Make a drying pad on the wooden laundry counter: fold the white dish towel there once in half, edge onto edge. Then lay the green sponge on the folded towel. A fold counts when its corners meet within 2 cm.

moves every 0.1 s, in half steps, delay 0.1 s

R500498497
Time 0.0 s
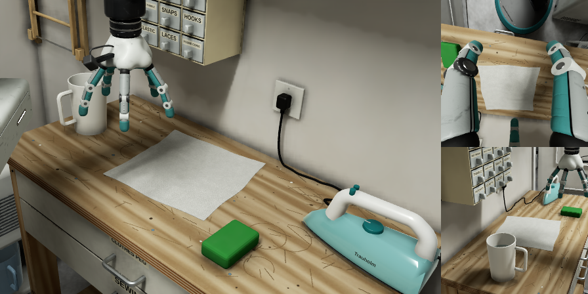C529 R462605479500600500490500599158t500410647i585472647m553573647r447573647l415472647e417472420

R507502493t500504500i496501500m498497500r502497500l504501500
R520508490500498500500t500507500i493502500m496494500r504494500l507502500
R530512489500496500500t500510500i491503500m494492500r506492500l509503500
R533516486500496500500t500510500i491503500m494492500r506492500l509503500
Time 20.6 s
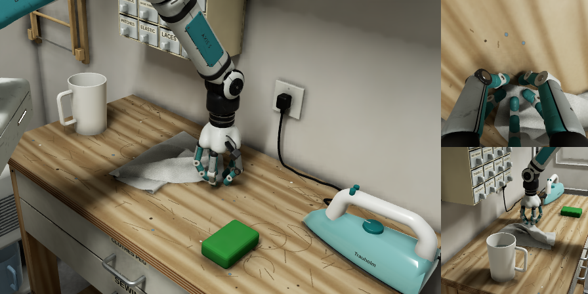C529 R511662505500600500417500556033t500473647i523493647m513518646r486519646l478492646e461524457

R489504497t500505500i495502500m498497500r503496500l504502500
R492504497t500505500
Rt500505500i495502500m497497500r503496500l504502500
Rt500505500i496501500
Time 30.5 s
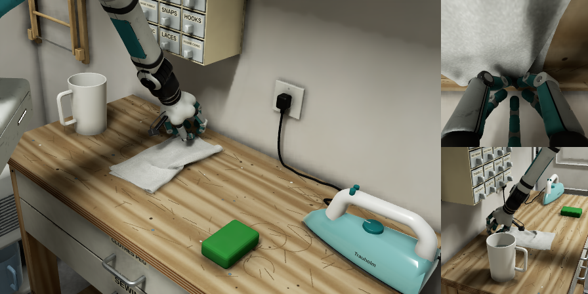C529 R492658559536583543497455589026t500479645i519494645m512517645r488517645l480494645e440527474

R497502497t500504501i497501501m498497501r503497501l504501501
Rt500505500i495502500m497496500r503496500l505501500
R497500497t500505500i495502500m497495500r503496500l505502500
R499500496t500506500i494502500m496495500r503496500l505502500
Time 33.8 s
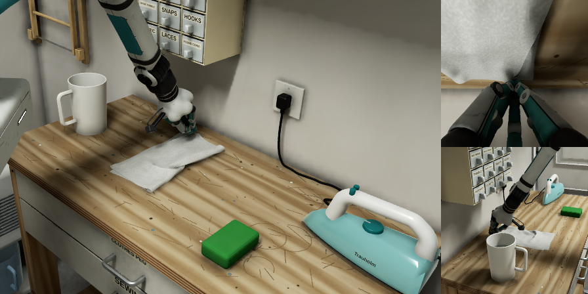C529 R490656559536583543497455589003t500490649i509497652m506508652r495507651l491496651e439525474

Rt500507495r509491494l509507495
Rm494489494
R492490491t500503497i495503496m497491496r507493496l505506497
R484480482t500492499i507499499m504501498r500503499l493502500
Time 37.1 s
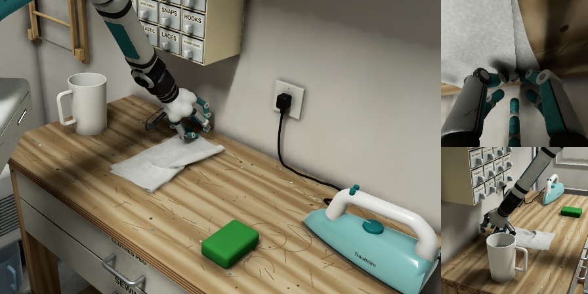C529 R496658562550578537522447582040t500471646i526492646m517523646r484522647l474492647e437532477

R496500493t500503501i497501501m498498501r501498501l502501501
R498500491t500502501
R498500491t500504500i497501500m498497500r502497500l503501500
R497500494t500503499i496501498m498497498r503496498l505501498
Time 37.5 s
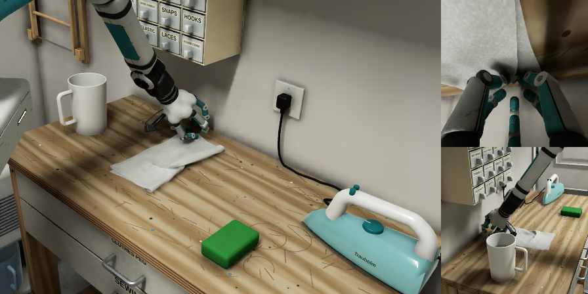C529 R495659561550578537522447582033t500476646i523493647m514520646r486520647l477493647e437532477

R497500494t500515493i479507488m487482489r513482488l522507488
R497500494t500525484i466511474m479471475r521471474l535511474
R496500493t500528480i464512469m478470469r522470468l536512468
R496500493t500521485i473508476m483477476r517477476l525511476
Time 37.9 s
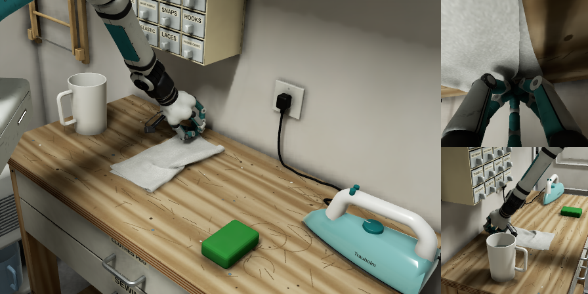C529 R495659561550578537522447582004t500488641i508498639m505508639r495506639l495496638e437532477

R497500494i474508477r516478477l524510478
R497500494
R499500493i474508477
R497498494t500521484i473508476m484477476r517477476l524510477
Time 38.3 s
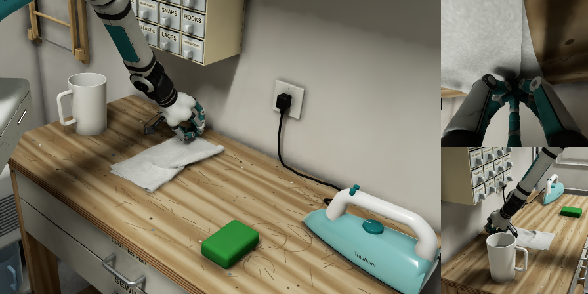C529 R495660560550578537522447582003t500488641i507498639m505508639r495506639l495497638e437532477

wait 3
Rm483477475l524510477
hold
hold
Rt500522483
hold
Rm483476475r517476475
hold
hold
Ri472509475l524510477
hold
hold
Rt500523482l524511477
hold
Ri472509474m482476474
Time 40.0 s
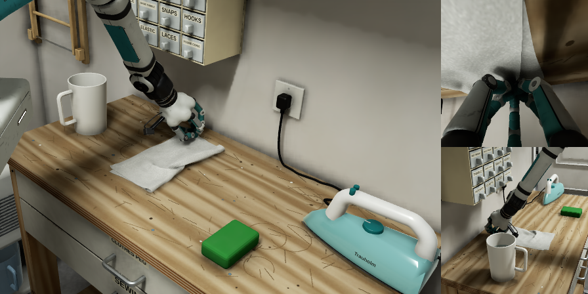C529 R495660560550578537522447582003t500487642i507498640m505507640r496506640l496497638e437531477

hold
hold
hold
hold
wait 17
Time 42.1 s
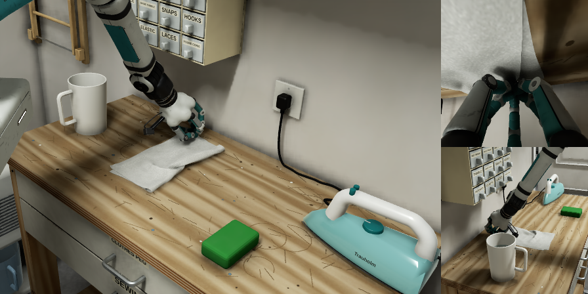C529 R495660560550578537522447582003t500487642i507498640m505507640r495506640l497497638e437531477

hold
hold
hold
hold
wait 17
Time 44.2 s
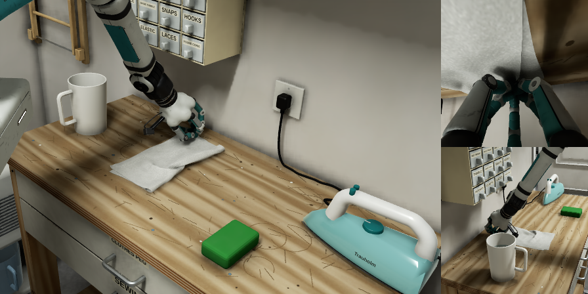C529 R495660560550578537522447582003t500487642i507498640m505507640r495506640l497497638e437531477

hold
hold
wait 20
R496490498
R490482501
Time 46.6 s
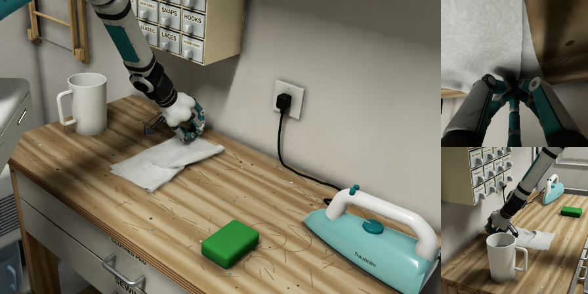C529 R495660560550578537522447582003t500487642i507498640m505507640r495506640l497497638e437531477

R481484506
R474490513
R474494516
R475496514
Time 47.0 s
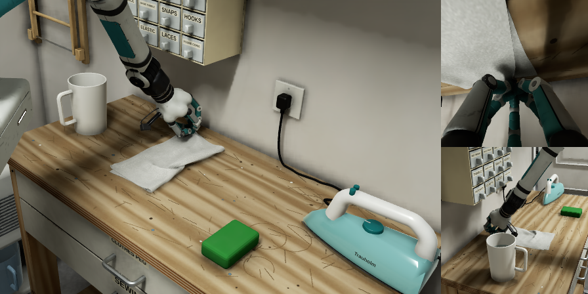C529 R492657562550578537522447582003t500487642i507498640m505507640r495506640l497497638e435530478

R478500512
R481502512
R488500508
hold
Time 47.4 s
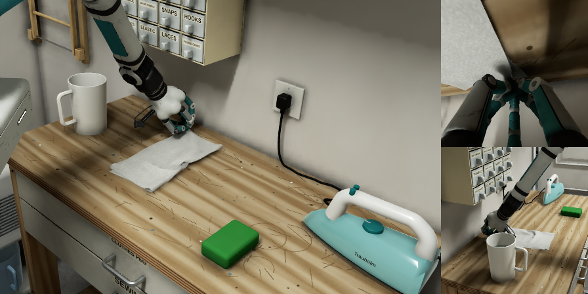C529 R487658565550578537522447582003t500487642i507498640m505507640r495506640l497497638e432531479

hold
R499498496
hold
R497498497
R493498504
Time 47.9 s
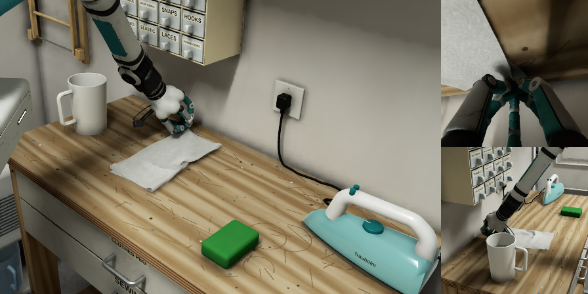C529 R487658566550578537522447582003t500487642i507498640m505507640r495506640l497497638e432531479

R487500509
R484502512
R484502512
R488500508
